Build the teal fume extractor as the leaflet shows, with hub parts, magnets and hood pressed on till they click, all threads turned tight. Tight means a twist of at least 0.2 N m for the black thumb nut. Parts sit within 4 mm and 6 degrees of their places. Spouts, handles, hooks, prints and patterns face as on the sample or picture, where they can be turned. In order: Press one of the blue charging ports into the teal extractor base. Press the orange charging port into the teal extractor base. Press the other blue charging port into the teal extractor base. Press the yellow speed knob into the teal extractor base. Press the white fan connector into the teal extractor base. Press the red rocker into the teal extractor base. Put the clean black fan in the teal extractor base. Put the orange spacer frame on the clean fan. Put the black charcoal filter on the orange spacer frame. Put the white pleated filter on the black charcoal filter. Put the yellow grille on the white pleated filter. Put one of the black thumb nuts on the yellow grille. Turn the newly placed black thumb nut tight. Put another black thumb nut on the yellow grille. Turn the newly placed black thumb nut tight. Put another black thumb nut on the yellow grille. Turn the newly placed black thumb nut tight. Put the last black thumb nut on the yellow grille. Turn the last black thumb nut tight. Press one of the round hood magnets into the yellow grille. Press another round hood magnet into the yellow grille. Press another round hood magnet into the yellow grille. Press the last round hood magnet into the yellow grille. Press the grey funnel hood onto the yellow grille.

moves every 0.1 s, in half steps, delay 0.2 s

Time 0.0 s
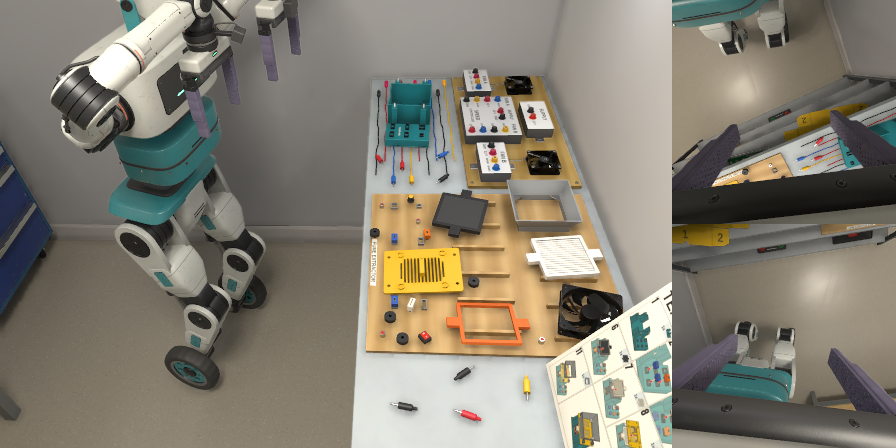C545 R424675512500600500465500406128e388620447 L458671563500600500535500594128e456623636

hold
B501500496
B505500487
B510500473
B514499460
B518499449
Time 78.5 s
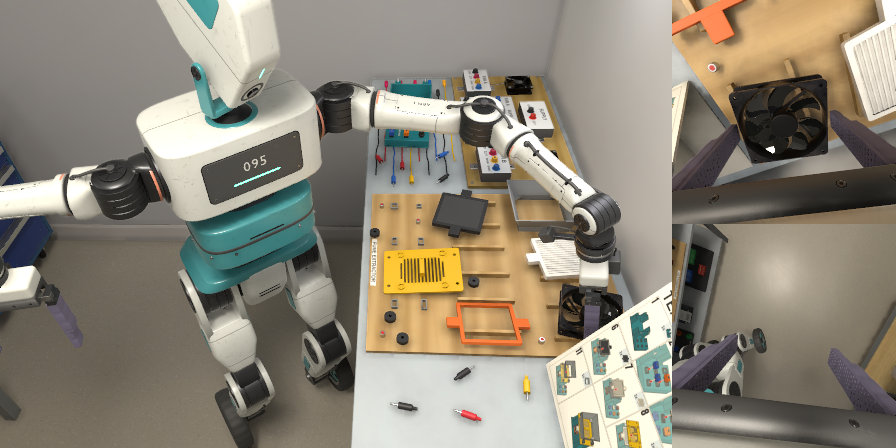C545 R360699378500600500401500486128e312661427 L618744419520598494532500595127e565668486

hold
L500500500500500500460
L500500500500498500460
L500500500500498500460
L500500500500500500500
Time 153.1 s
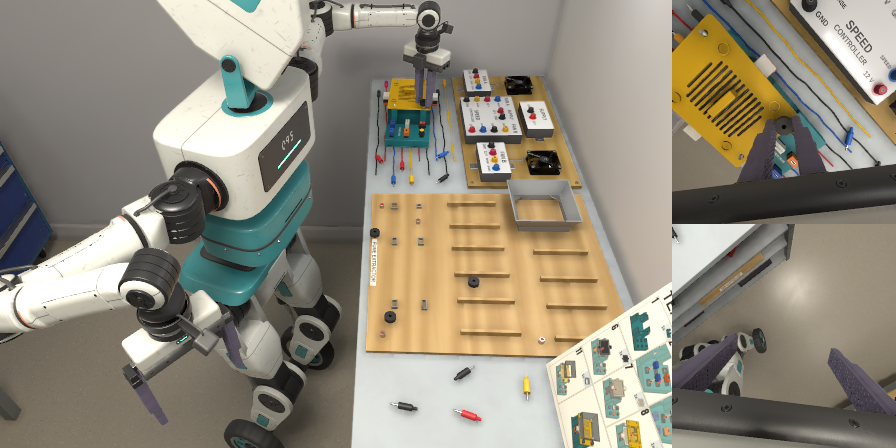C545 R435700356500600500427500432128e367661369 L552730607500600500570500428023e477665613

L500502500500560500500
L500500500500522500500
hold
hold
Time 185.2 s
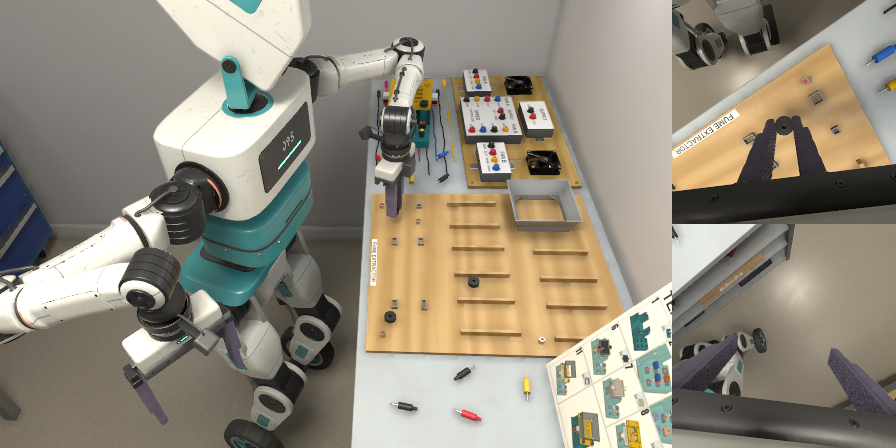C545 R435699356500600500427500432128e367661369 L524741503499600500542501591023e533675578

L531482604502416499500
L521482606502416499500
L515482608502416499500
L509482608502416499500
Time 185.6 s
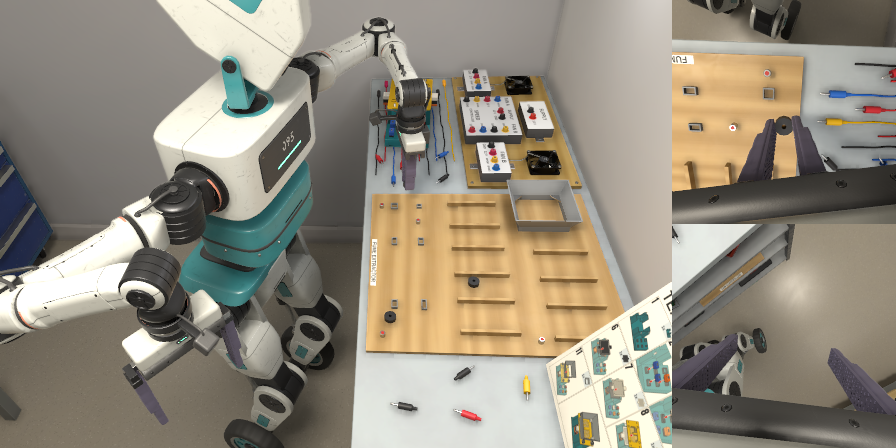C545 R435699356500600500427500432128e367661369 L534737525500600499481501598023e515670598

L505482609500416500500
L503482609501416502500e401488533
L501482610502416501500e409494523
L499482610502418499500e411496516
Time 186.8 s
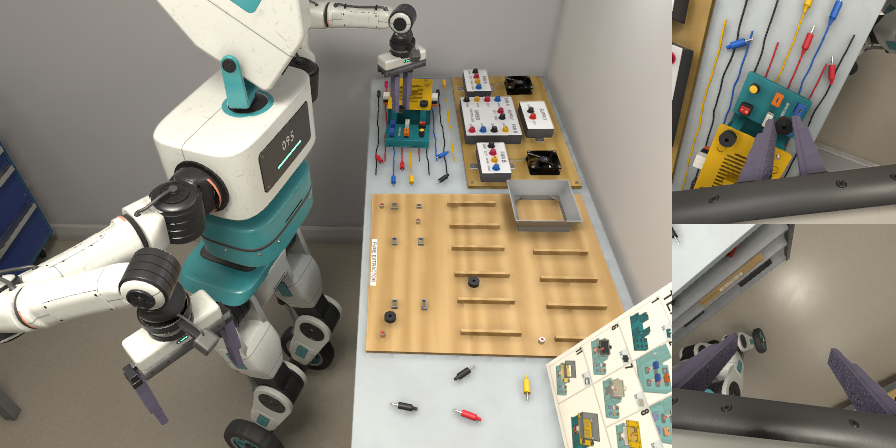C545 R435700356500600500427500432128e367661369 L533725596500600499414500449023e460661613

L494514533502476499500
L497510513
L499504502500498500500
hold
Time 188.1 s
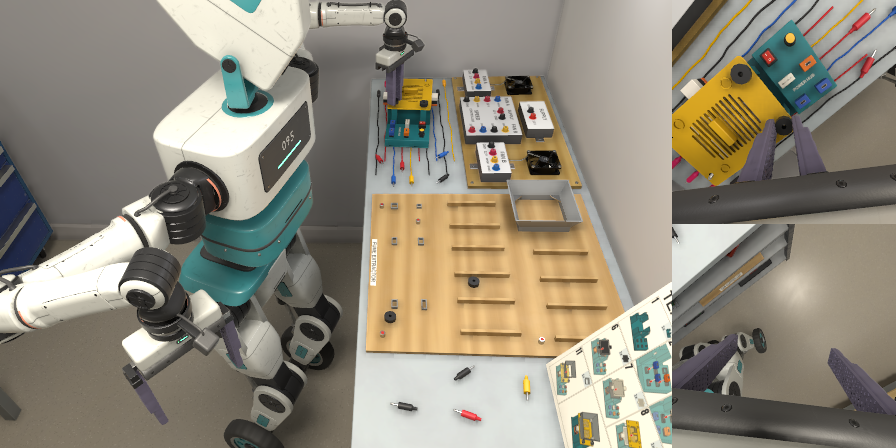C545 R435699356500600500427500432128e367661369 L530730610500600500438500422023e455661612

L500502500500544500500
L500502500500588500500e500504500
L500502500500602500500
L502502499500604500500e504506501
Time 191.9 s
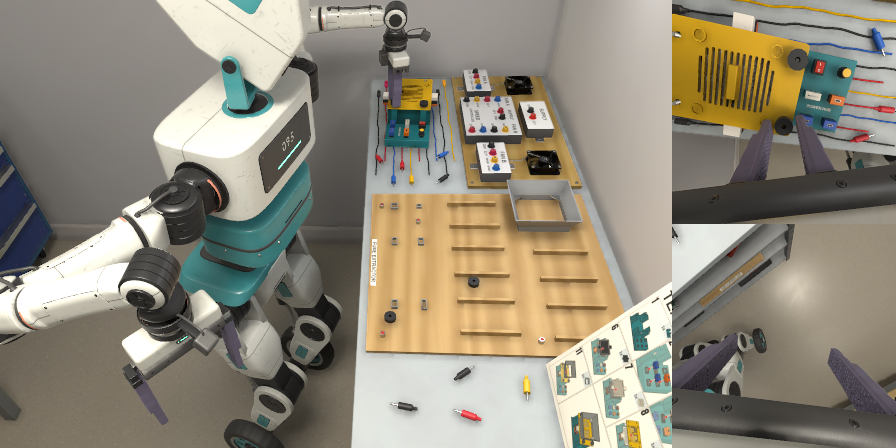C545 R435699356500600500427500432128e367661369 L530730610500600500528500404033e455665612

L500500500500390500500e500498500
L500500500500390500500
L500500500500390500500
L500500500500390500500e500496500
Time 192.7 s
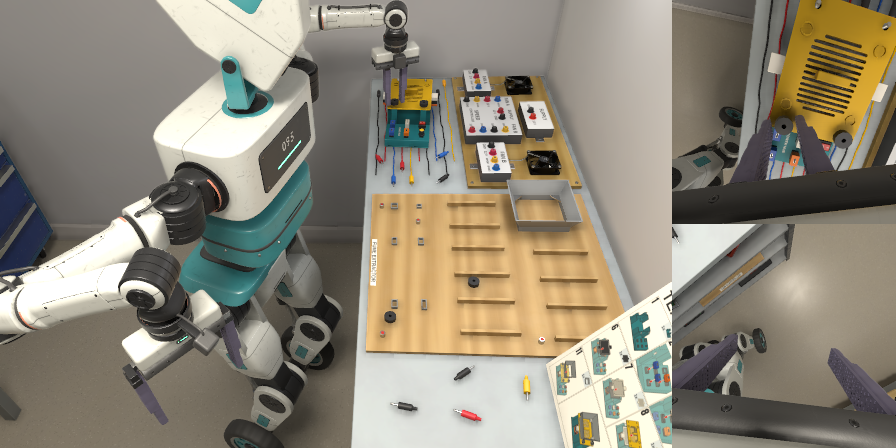C545 R435699356500600500427500432128e367661369 L530730610500600500593500536033e455664612

L500498500500390500500
L500500500500390500500e498502501
L500500500500390500500
L500502500500390500500
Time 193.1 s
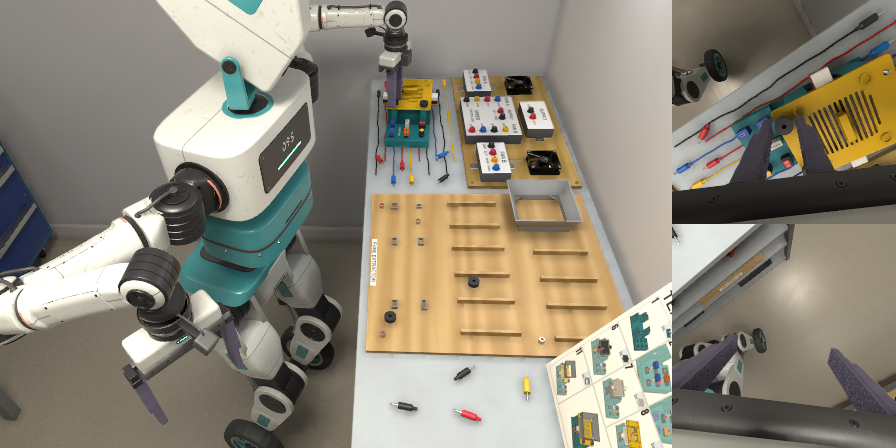C545 R435699356500600500427500432128e367661369 L530730610500600500537500593033e455664612

L500500500500390500500e500500500
L500498500500390500500
L500500500500390500500
L500502500500390500500e500498500
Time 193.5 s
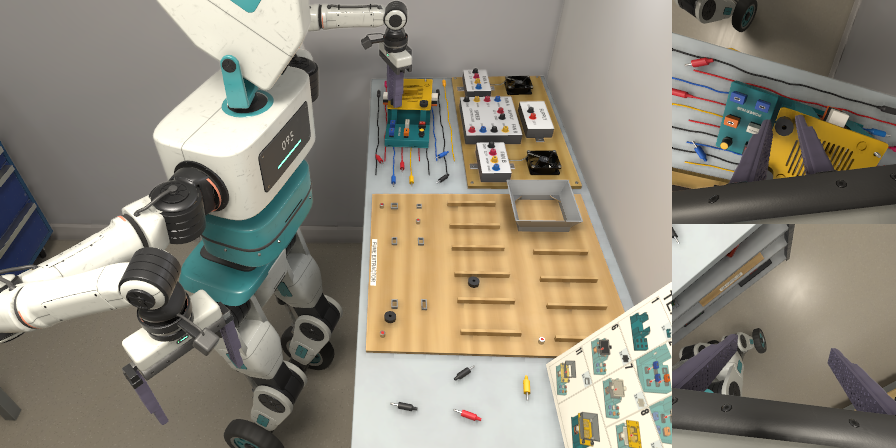C545 R435700356500600500427500432128e367661369 L530730610500600500457500590033e455664612

L500500500500392500500
L500500500500392500500
L502500499499390498500e502494499
L502500499499390498500
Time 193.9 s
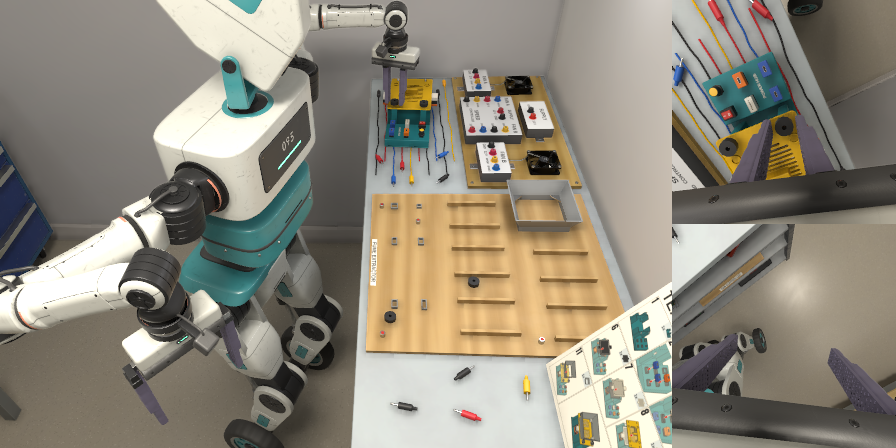C545 R435699356500600500427500432128e367661369 L530730610500600500404500529033e455663612

L500500500500390500500e500498500
L498500501500390500485
L500500500500390500500e500498500
L500500500500398500500
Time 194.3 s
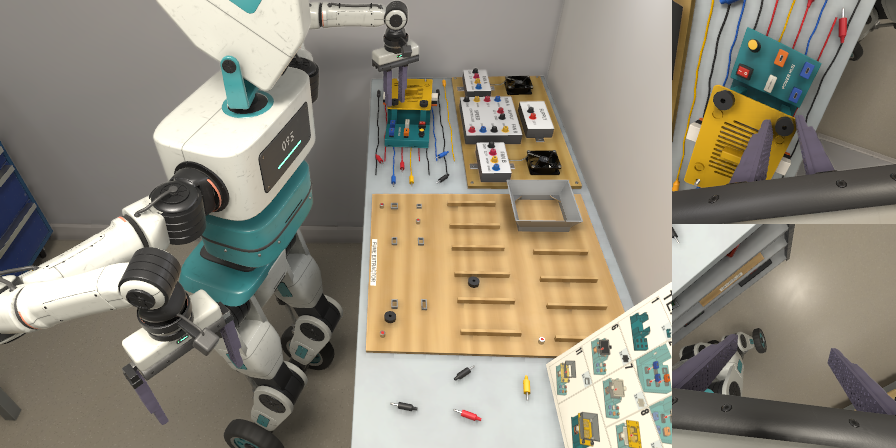C545 R435699356500600500427500432128e367661369 L531730610500600500414500449033e456662612

L500500500499438498500
L500500500499488498500
L500500500500546500500e498508501
L500500500500590500500
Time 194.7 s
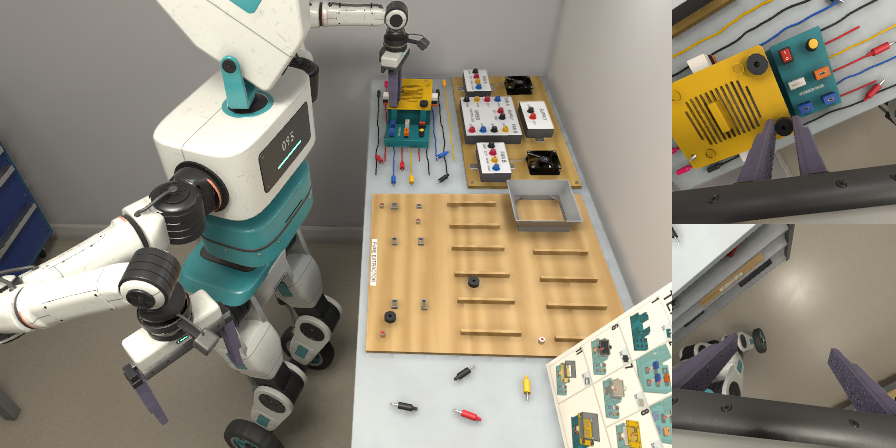C545 R435699356500600500427500432128e367661369 L530730610500600500465500406024e455661612

L500500500500606500493
L500500500500608500504e504508501
L500500500500610500500
L500500500500610500500
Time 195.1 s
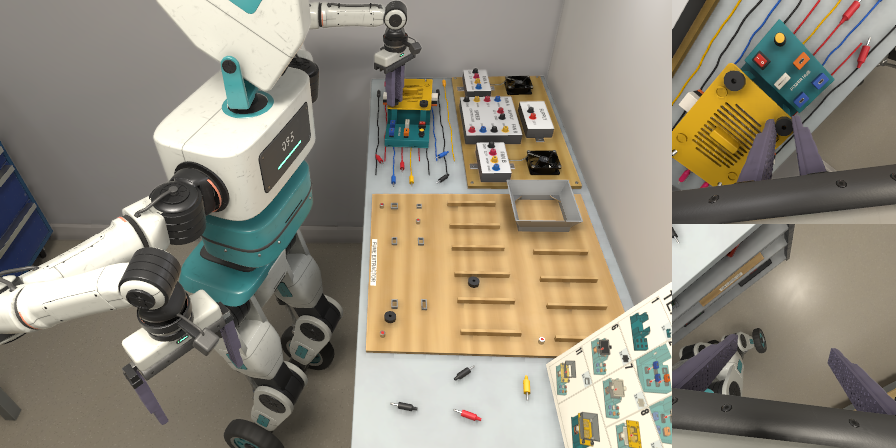C545 R435699356500600500427500432128e367661369 L530730610500600500422500438023e455661612

L500500500500610500500e500502500
L502500499500610500500
L502500499500610500500e504504501
L502500499500610500500
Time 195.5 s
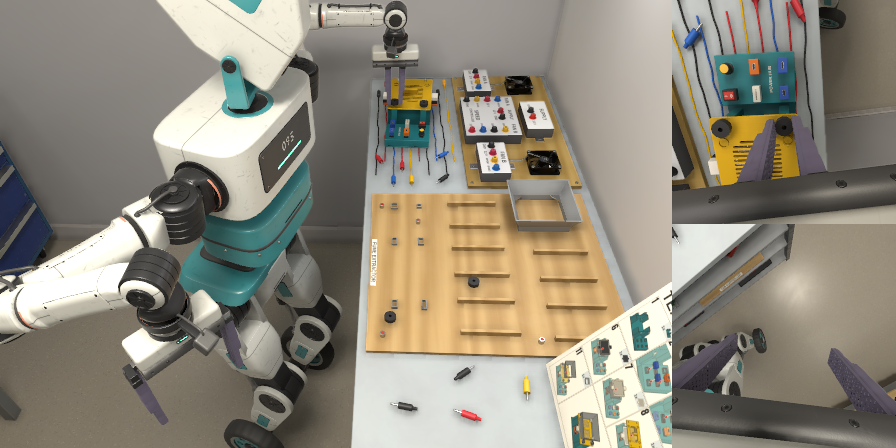C545 R435700356500600500427500432128e367661369 L530730610500600500401500515023e455662612

L502500499500610500500e498504501
L502500499500610500500
L502500499500610500500e498506501
L502500499500610500500
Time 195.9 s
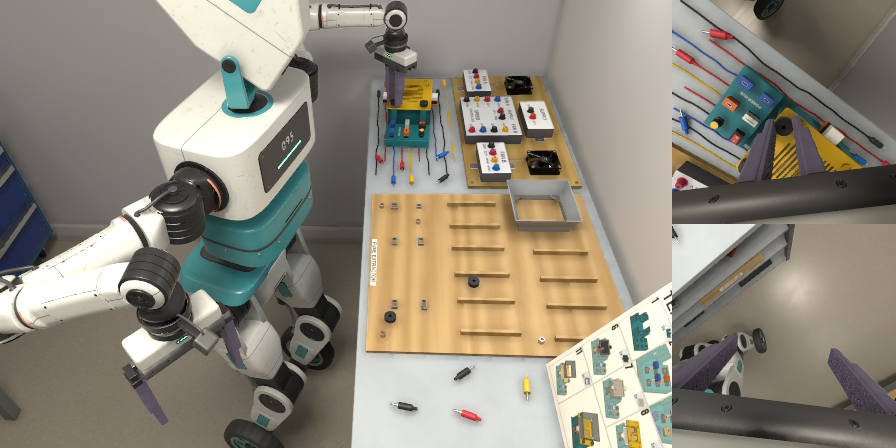C545 R435699356500600500427500432128e367661369 L530730610500600500444500583023e455663612

L502500499500610500500e498504501
L502500499499610498500
L502500499499610498500e500506500
L502500499500610500500
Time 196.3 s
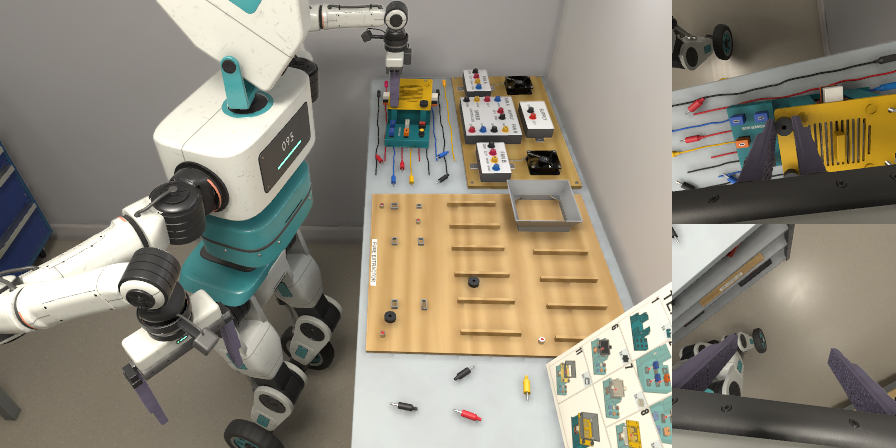C545 R435699356500600500427500432128e367661369 L530731610499600500524500597023e456664613

L502500499500610500500
L502500499499610498500e500508500
L502500499499610498500
L502500499500610500500
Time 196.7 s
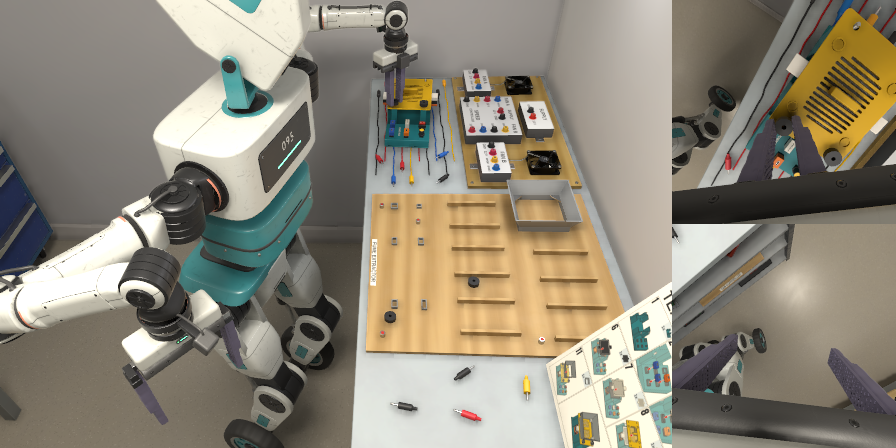C545 R435699356500600500427500432128e367661369 L530731610499600500588500548023e456664613

L502500499500610500500e500500500
L502500499500610500500
L502500499500610500500e498506501
L502500499498610501510
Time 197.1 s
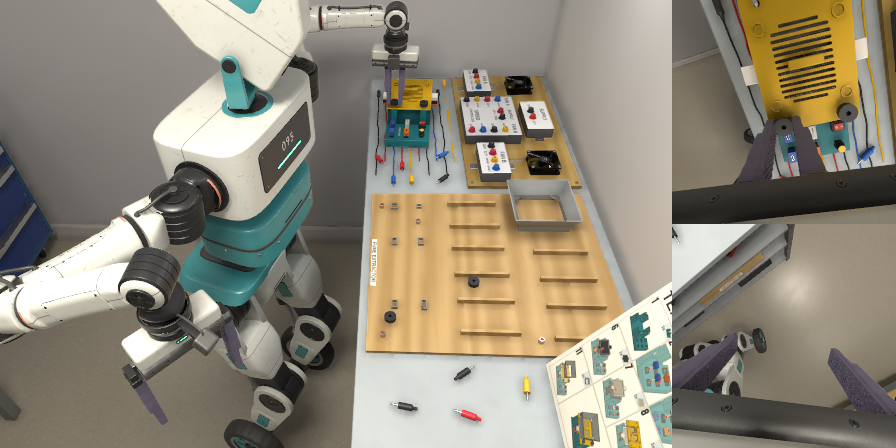C545 R435700356500600500427500432128e367661369 L530731610500600500595500468023e456665613

L500500500498610501500
L500500500500604500500e498508501
L500500500500564500500
L500500500500522500500
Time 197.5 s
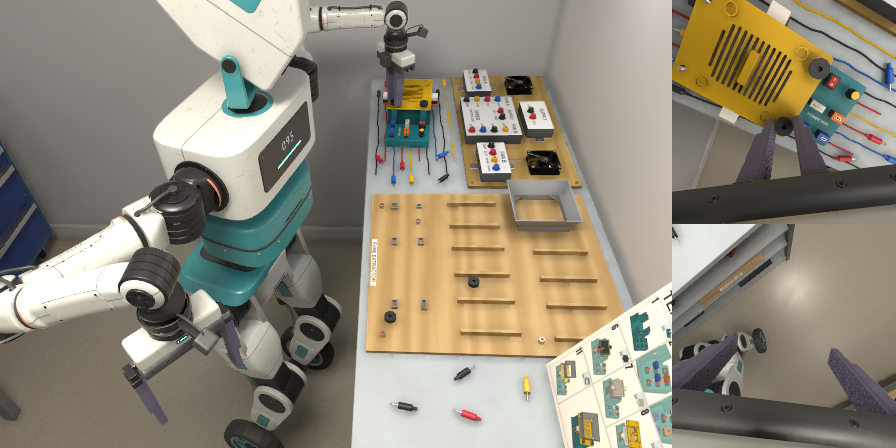C545 R435699356500600500427500432128e367661369 L531731610500600500541500409033e456665613

hold
hold
hold
hold
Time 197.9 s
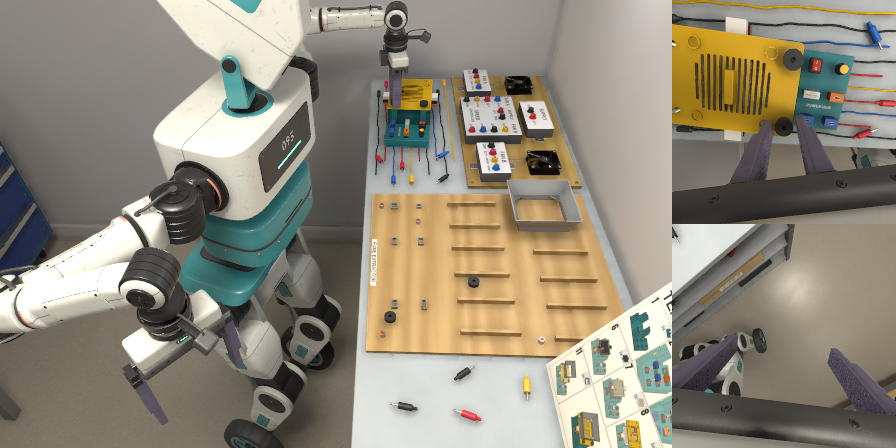C545 R435699356500600500427500432128e367661369 L531730610500600500513500401033e456666613

L500500500500454500500
L500500500500408500500
L500500500500392500500e500498500
L500500500500390500500
L500500500500390500500
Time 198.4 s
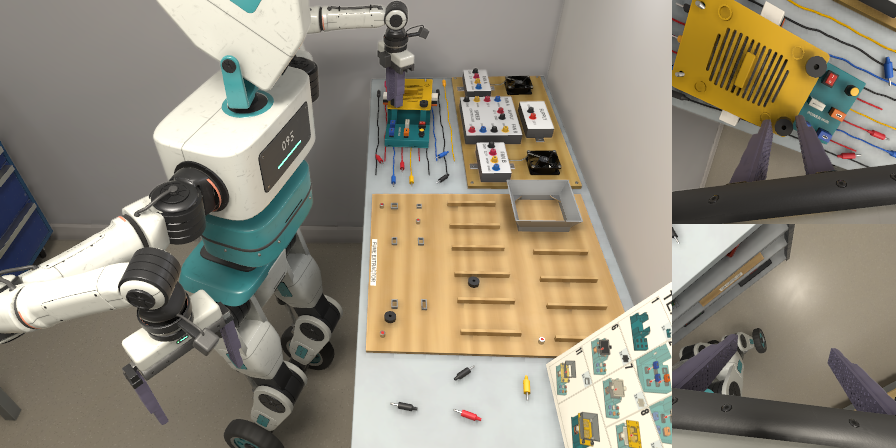C545 R435699356500600500427500432128e367661369 L530731610500600500554500416033e456665613

L500500500500390500500e500498500
L500500500500390500500
L500500500500390500500e500500500
L500500500500390500500
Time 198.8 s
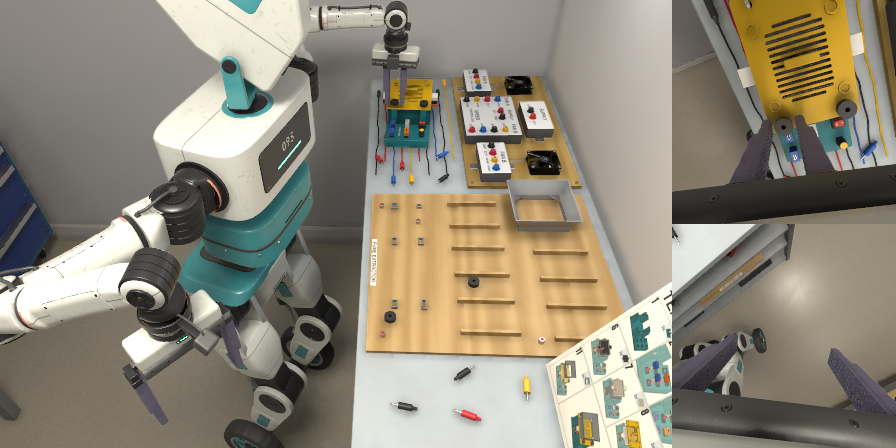C545 R435700356500600500427500432128e367661369 L530731610500600500599500483033e456665613

L500500500500390500500e500502500
L500500500500390500500
L500500500500390500500
L500500500501390502500e504498501
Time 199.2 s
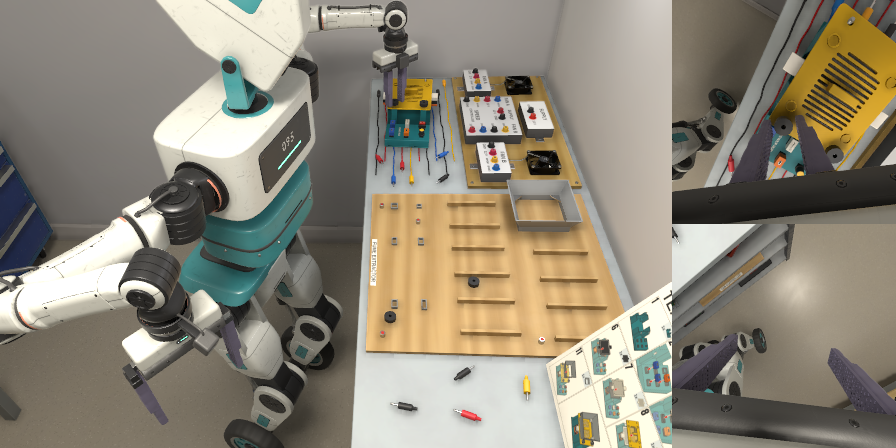C545 R435700356500600500427500432128e367661369 L531731610500600500579500561033e455665612

L500500500500390500500
L500500500500390500500
L500500500500390500500e500500500
L500500500500390500500
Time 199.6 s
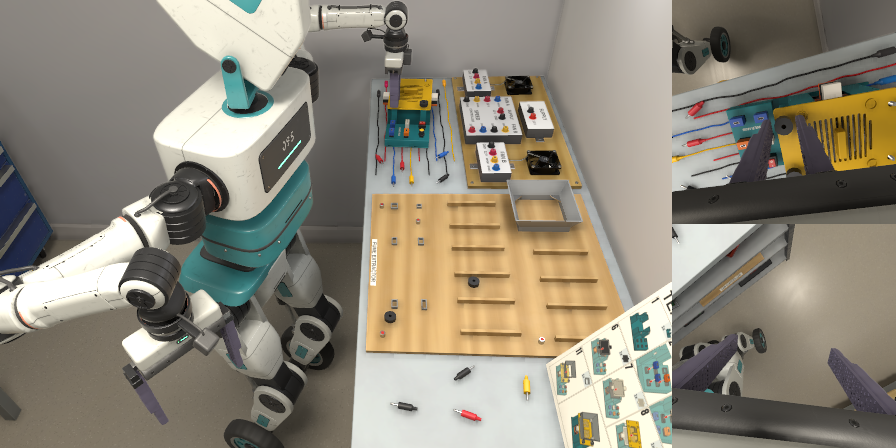C545 R435699356500600500427500432128e367661369 L530731610500600500508500600033e455664612

L500500500500390500500
L500500500500390500500e500496500
L499500498500390500500
L500500500500388500500e500498500
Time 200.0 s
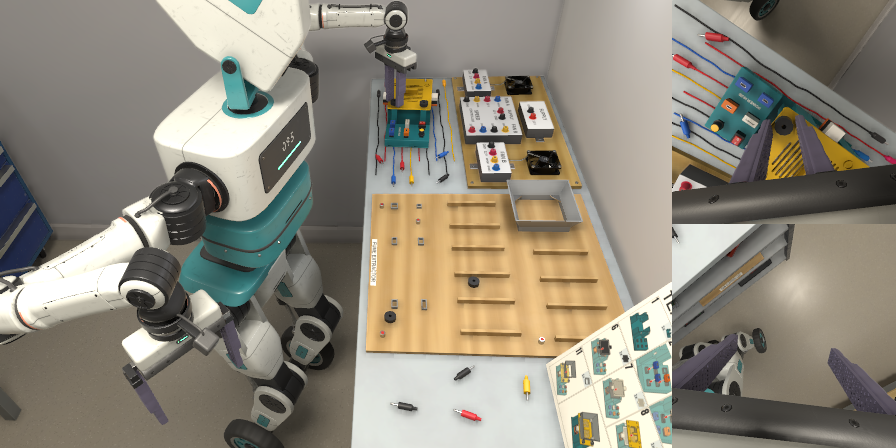C545 R435699356500600500427500432128e367661369 L530731610500600500432500573033e455663612

L500500500500390500500
L500500500500390500500e500498500
L500500500500390500500
L500500500499390498500e496500499
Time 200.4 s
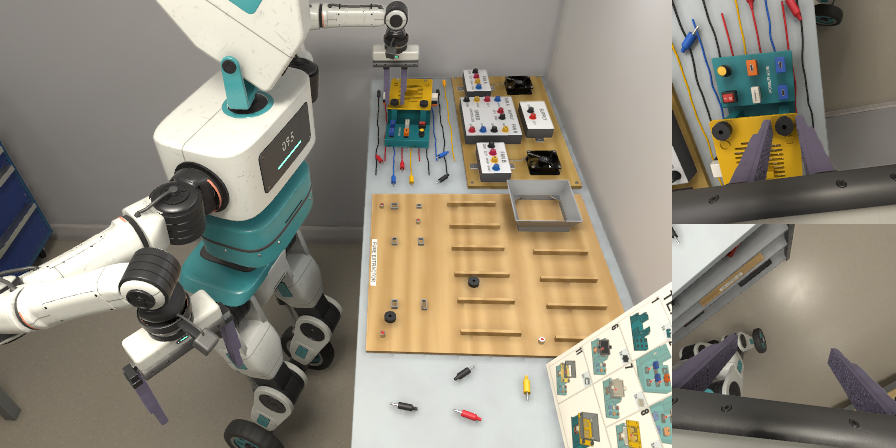C545 R435699356500600500427500432128e367661369 L530731610500600500400500499033e456662612

L500500500499390498485
L500500500500390500500e500498500
L500500500500398500500
L502500499500438500500
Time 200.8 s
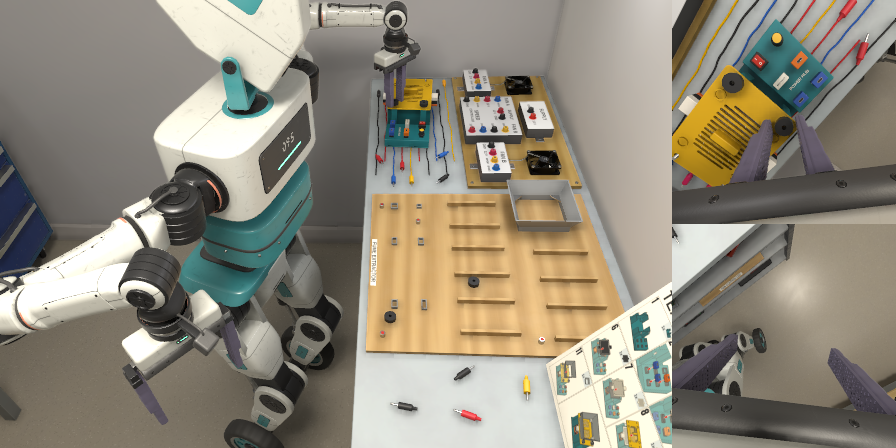C545 R435699356500600500427500432128e367661369 L530731610500600500433500426033e455662612

L500500500500488500500
L500500500500544500500e498506501
L500500500500588500500
L500500500500608500493
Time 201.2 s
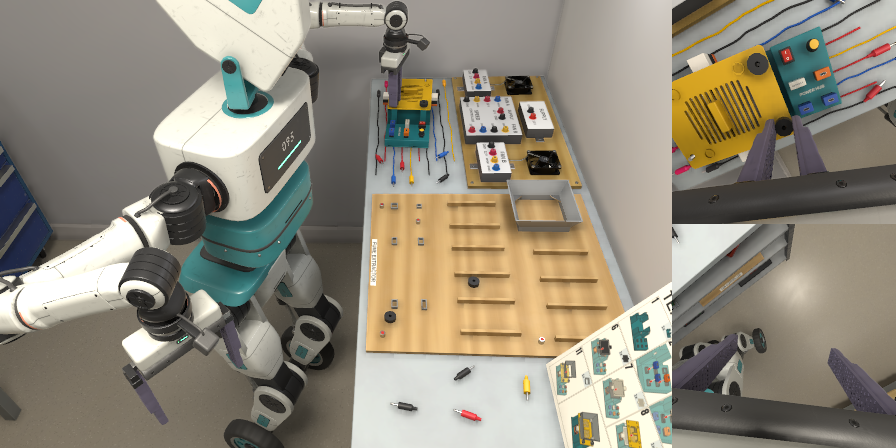C545 R435699356500600500427500432128e367661369 L530731610500600500459500409024e456661612

L500500500500610500504e498508501
L500500500500610500500
L500500500500610500500
L500500500500610500500e498508501
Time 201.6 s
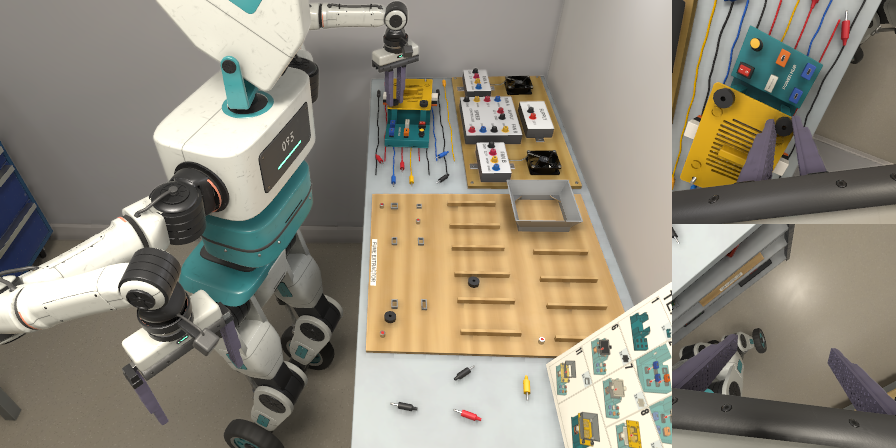C545 R435699356500600500427500432128e367661369 L530731610500600500406500465023e455662612

L500500500500610500500
L502500499500610500500
L502500499500610500500e500500500
L502500499500612500500
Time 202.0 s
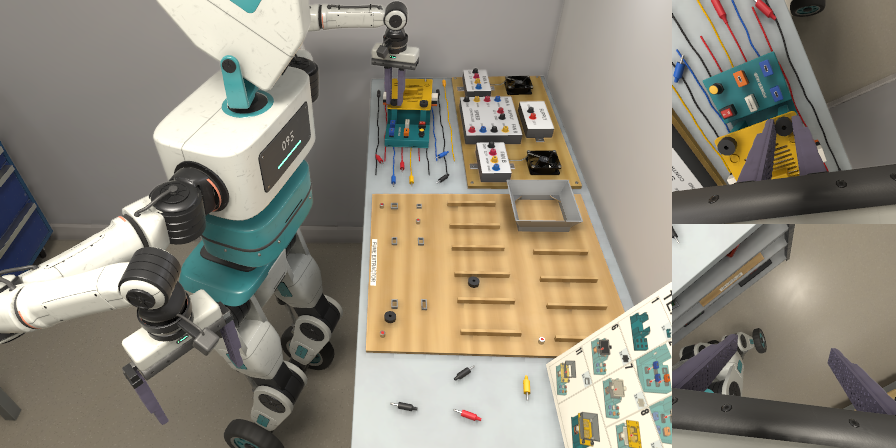C545 R435699356500600500427500432128e367661369 L530731610500600500411500545023e455663612

L502500499500612500500e498508501
L502500499500610500500
L502500499500610500500
L502500499500610500500e504506501
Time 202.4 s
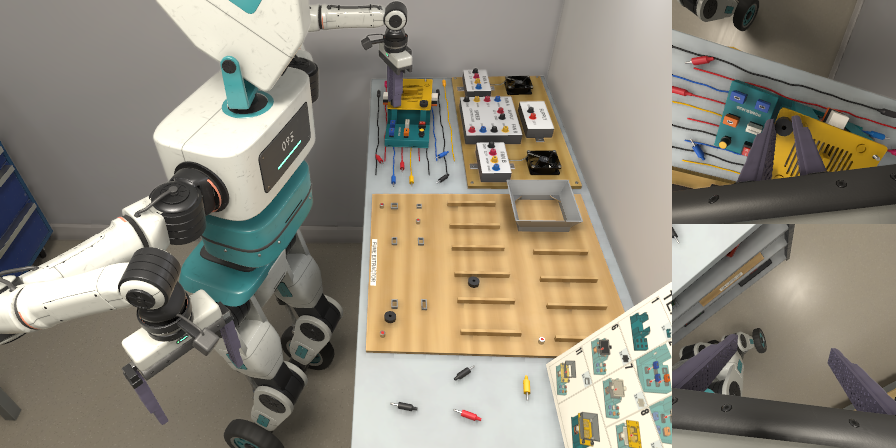C545 R435699356500600500427500432128e367661369 L530731610500600500474500596023e455664612

L502500499500610500500
L502500499498610501500
L502500499498610501500e500502500
L502500499500610500500
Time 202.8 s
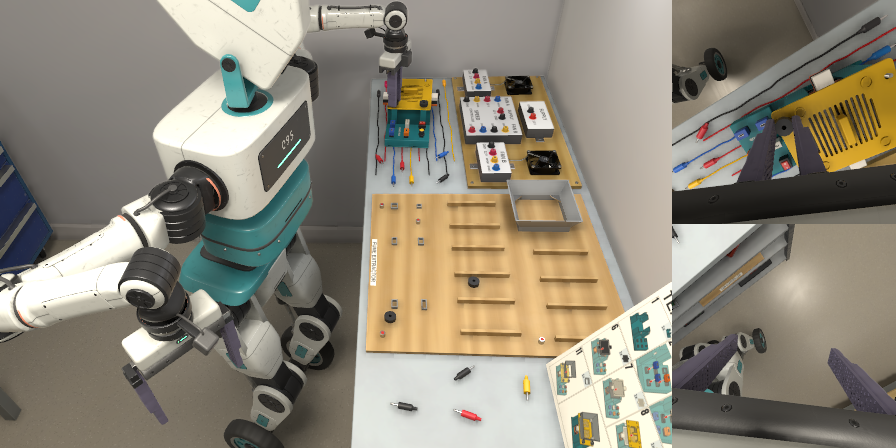C545 R435699356500600500427500432128e367660369 L530731610500600500553500585023e455664612

L502500499500610500500e498508501
L502500499500612500500
L502500499500612500500
L501500498500610500500e500502500
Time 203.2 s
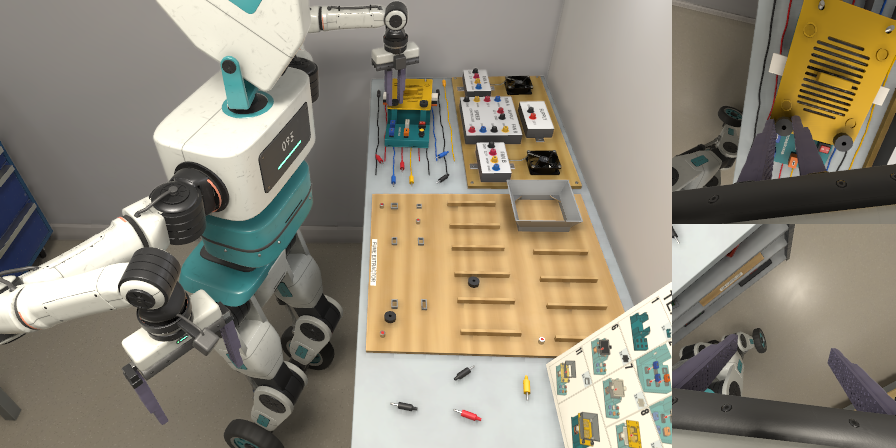C545 R435699356500600500427500432128e367661369 L530731610500600500598500518023e455665612

L501500498500610500500
L501500498500610500500e498508501
L500500500500610500510
L500500500500610500500
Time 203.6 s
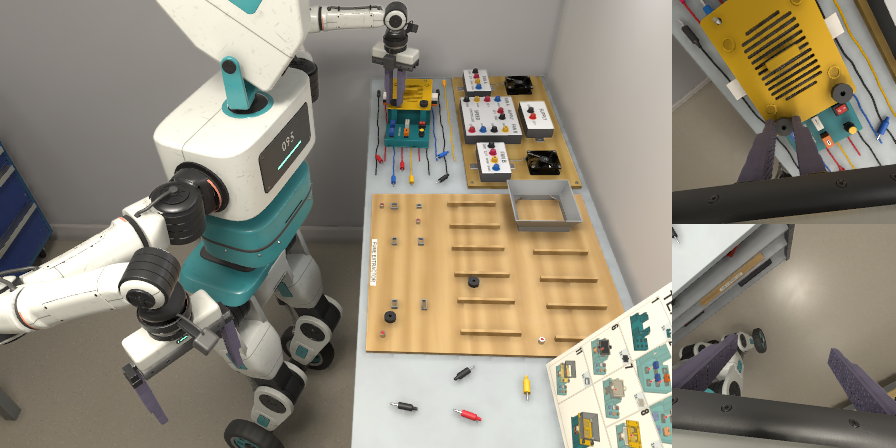C545 R435699356500600500427500432128e367661369 L530731610500600500579500439023e455665613

L500500500500602500500e500502500
L500500500500564500500
L500500500500524500500
hold
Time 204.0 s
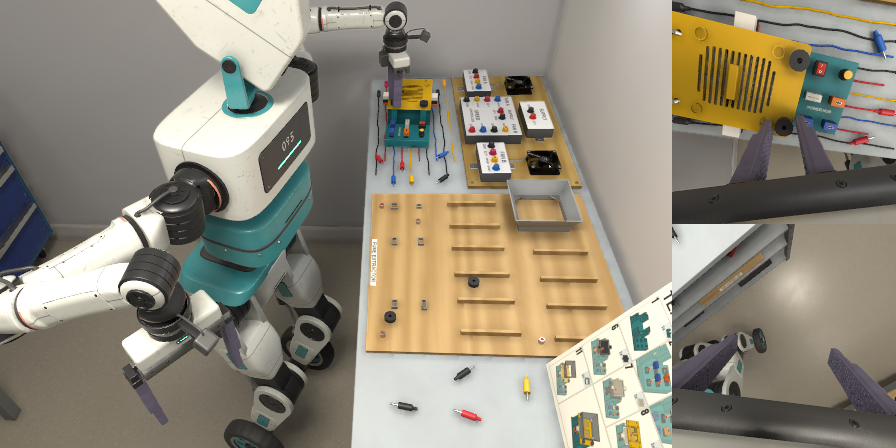C545 R435700356500600500427500432128e367661369 L531731610500600500516500401033e455666612

hold
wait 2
L500500500500454500500
L500500500500408500500e500498500
L499500498500390500500
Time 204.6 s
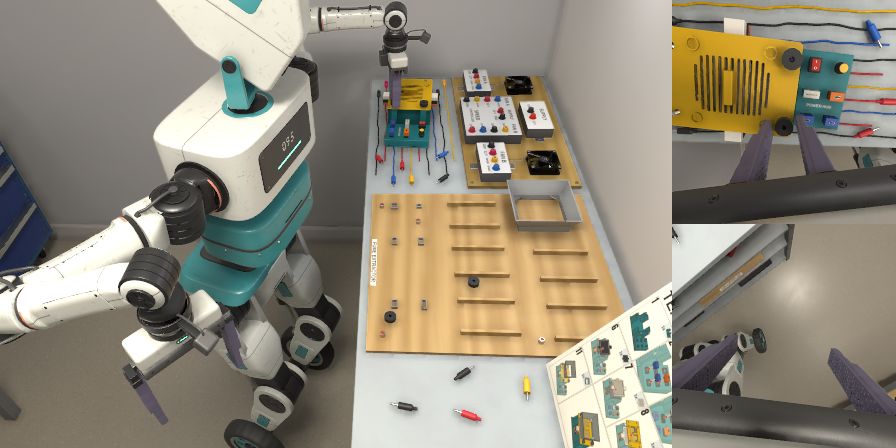C545 R435699356500600500427500432128e367661369 L531731610500600500511500401033e455666612

L500500500500390500500e504502501
L500500500500390500500
L500500500500388500500
L500500500500388500500e500500500
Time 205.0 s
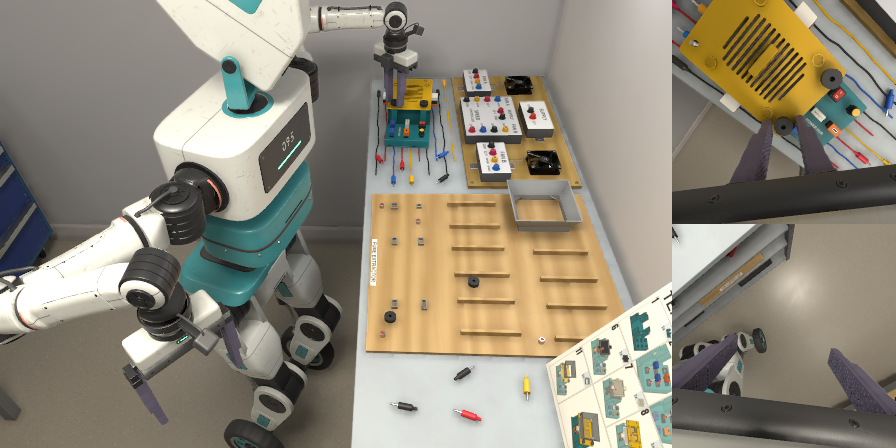C545 R435699356500600500427500432128e367661369 L530731610500600500576500435033e455665613

L500500500500390500500
L500500500500390500500
L500500500500390500500e500498500
L500500500500390500500
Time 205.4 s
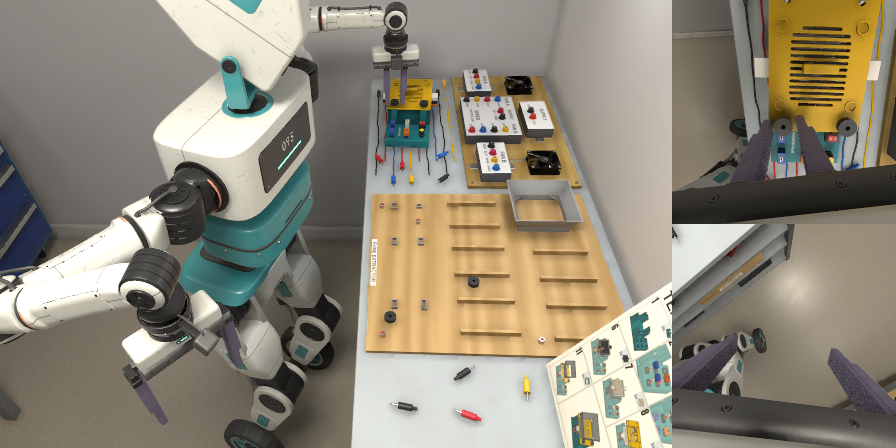C545 R435700356500600500427500432128e367661369 L531731610500600500599500513033e455665613

L500500500500390500500e498504501
L500500500500390500500
L500500500500390500500
L500500500500390500500e500496500
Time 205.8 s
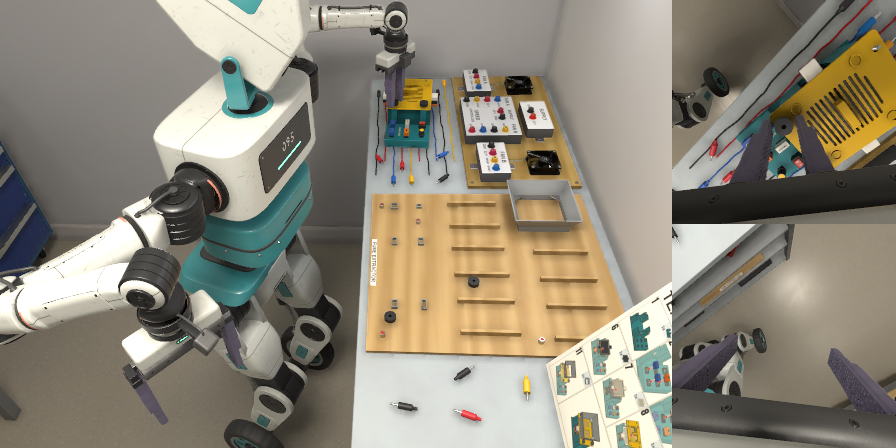C545 R435699356500600500427500432128e367661369 L530731610500600500557500582033e455665612

L500500500500390500500
L500500500500388500500e500500500
L500500500500388500500
L500500500500390500500
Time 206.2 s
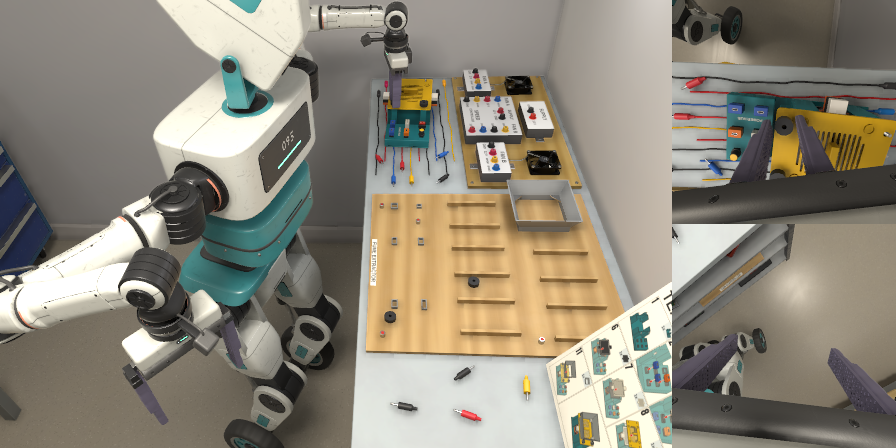C545 R435699356500600500427500432128e367661369 L530731610500600500478500598033e456664612

L500500500500390500500e500496500
L500500500499390498500
L500500500499390498500e496502499
L500500500500390500500
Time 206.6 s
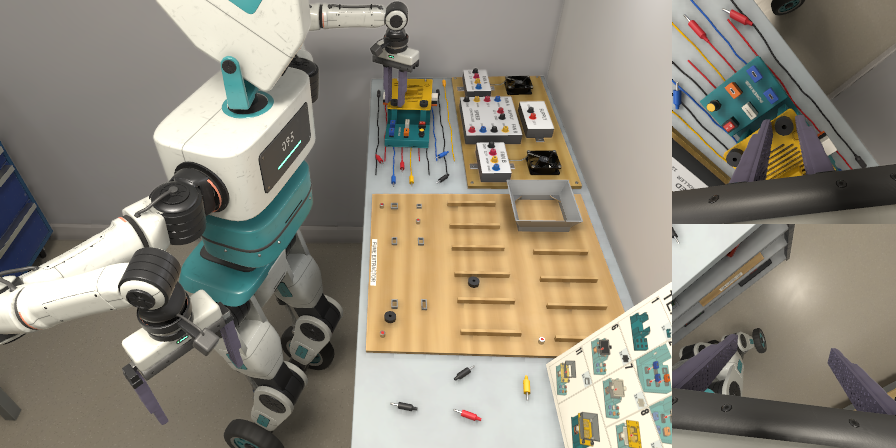C545 R435699356500600500427500432128e367661369 L530731610499600500413499549033e456663612

L500500500500390500500
L500500500500390500500e500496500
L500500500500390500485
L500500500500390500500e500498500
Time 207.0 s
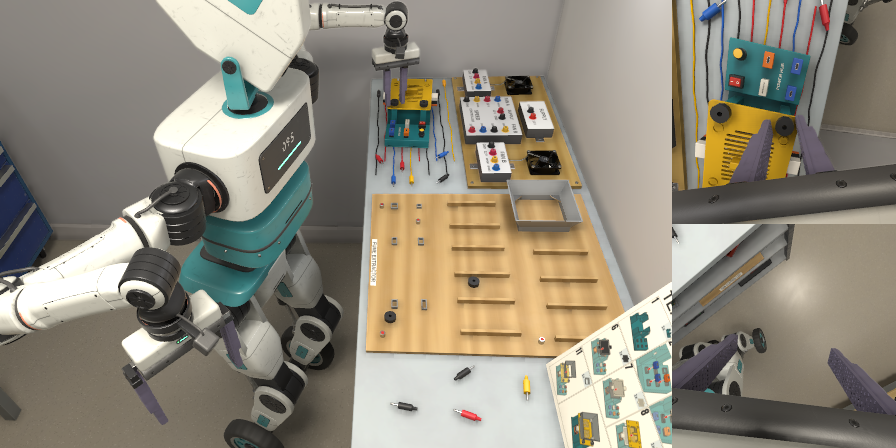C545 R435699356500600500427500432128e367661369 L531731610500600500405500469033e455662612

L500500500500396500500
L502498499499436498500
L502498499499488498500
L502498499500546500500e498504501
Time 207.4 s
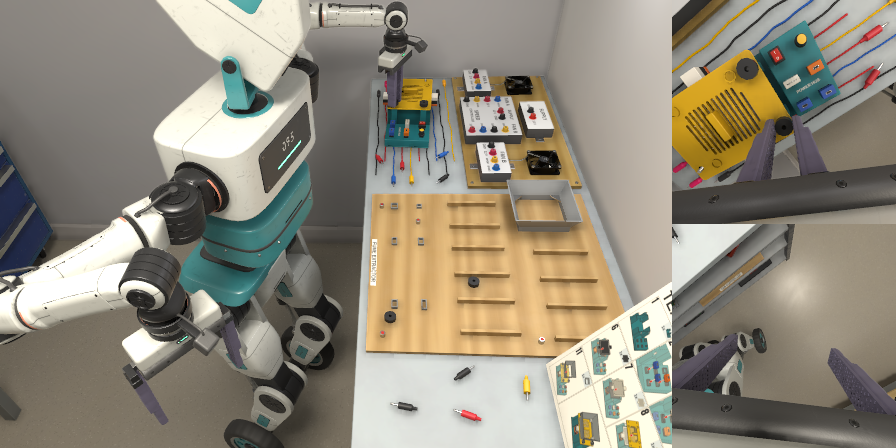C545 R435699356500600500427500432128e367661369 L530731610499600500457500410024e456661612

L500498500500590500493
L500498500500608500504e498506501
L502498499500610500500
L502498499500610500500e498506501
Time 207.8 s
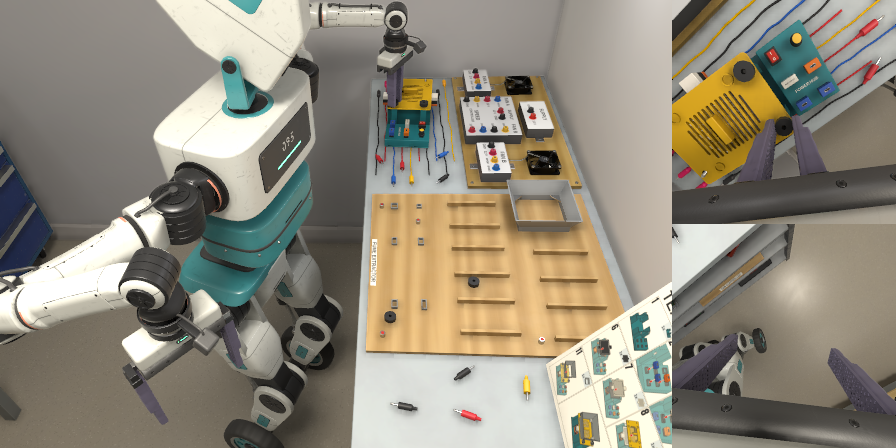C545 R435699356500600500427500432128e367661369 L530731610500600500436500423024e455661612

L502500499500610500500
L502498499500610500500
L500498500500612500500e498506501
L500498500500612500500
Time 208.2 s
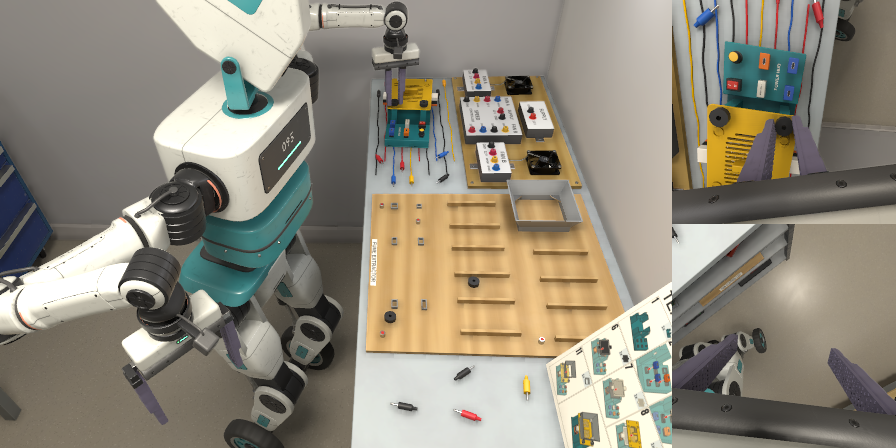C545 R435699356500600500427500432128e367661369 L530731610500600500400500495024e455662612

L502498499500610500500
L502498499500610500500e498506501
L502500499500610500500
L502498499500610500500
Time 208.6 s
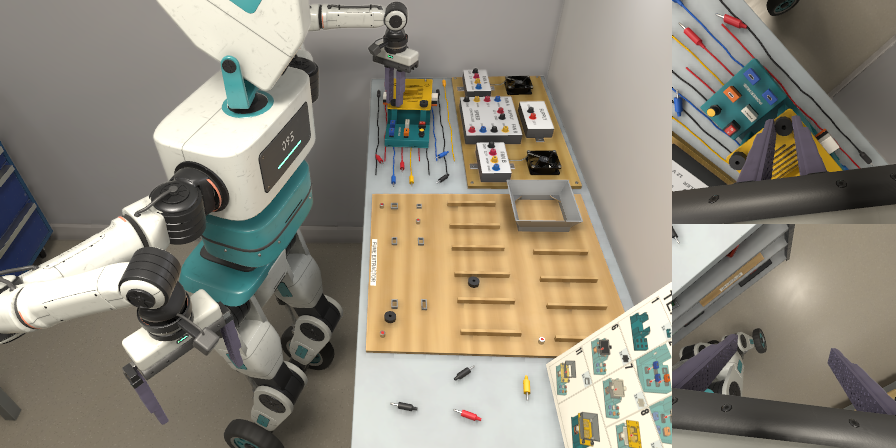C545 R435699356500600500427500432128e367661369 L530731610500600500430500571024e455663612

L502498499500612500500e498506501
L502498499500612500500
L502498499500610500500
L502500499500610500500e498506501
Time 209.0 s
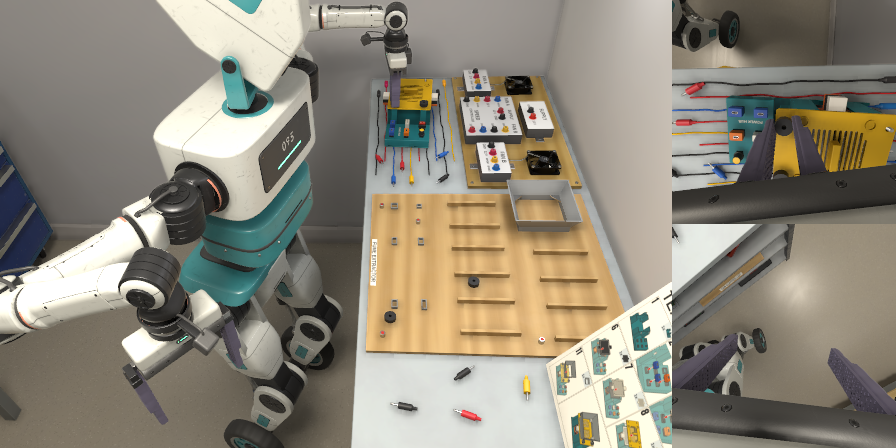C545 R435699356500600500427500432128e367661369 L530731610500600500505500600024e455664612

L500500500499610498500
L500500500499612498500
L500500500500612500500e500502500
L500500500500610500500
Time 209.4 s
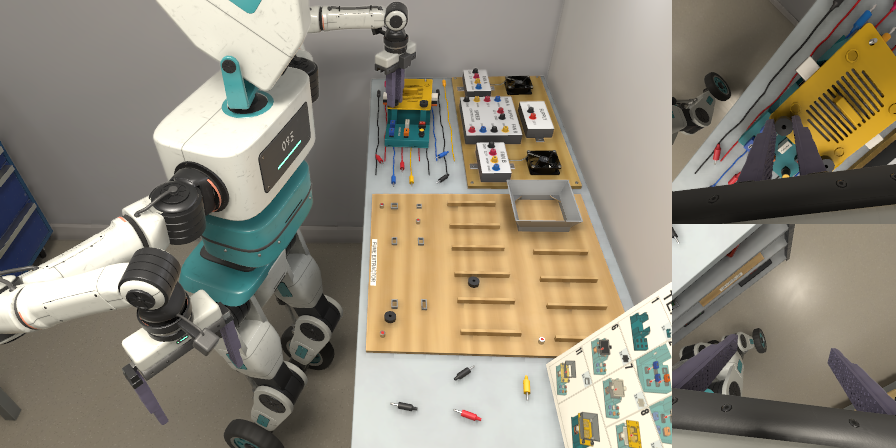C545 R435699356500600500427500432128e367661369 L530731610500600500577500564023e455665612

L500500500500610500500
L500500500500610500500e498508501
L502500499500610500500
L502500499500610500500
